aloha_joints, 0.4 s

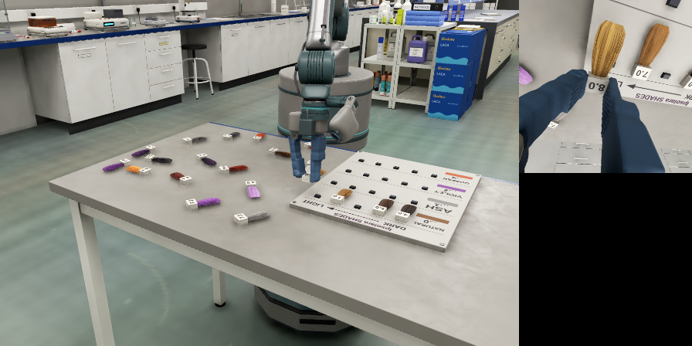R joints 7 51 94 4 24 22, 668 -76 70, 21 0 -98, 53 84 11, 25. Torso joints 264. Base. Camera 1616 -144 478, -92 -6 -39, -6 100 0
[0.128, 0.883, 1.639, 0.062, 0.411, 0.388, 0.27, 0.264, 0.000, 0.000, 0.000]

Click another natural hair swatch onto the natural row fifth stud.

[0.094, 0.924, 1.632, 0.094, 0.382, 0.361, 0.00, 0.264, 0.000, 0.000, 0.000]
